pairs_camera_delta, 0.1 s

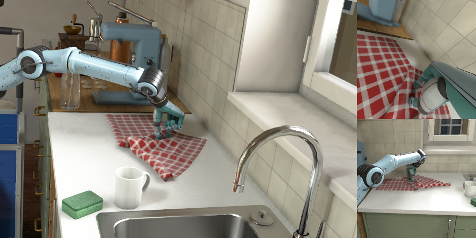R -55 61 1851, -12 94 33, 62 -19 76, 14, tips 18 33 148, 18 79 150, 8 52 89, -12 48 78, -26 46 71. Camera 711, 11 -93 -34

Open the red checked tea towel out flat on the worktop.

position x=+9 y=+2 z=+4 rotation rx=+0.0 ry=+0.1 rz=-0.1 grip=+1 thumb thumb_x=+0 thumb_y=+0 thumb_z=+0 index index_x=-1 index_y=+2 index_z=+0 middle middle_x=-1 middle_y=+0 middle_z=-1 ring ring_x=+0 ring_y=+0 ring_z=+1 little little_x=+1 little_y=+0 little_z=+0
